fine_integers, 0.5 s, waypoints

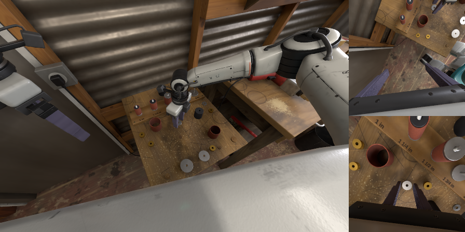R 453 -103 763, 0 0 -100, 71 -71 0, 43. L 370 250 989, 0 0 -100, -64 -77 0, 128. Base. Head -12 55. Camera 141 -15 1276, 56 -12 -82, -21 -98 0
45313,-10302,76284,-29010,-12047,82,4332,36986,25018,98922,-29501,10756,24,12800,0,0,0,-2095,9583

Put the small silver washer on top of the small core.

45916,-9813,79175,-28848,-12428,85,2202,36986,25019,98922,-29501,10755,24,12800,0,0,0,-2113,9577
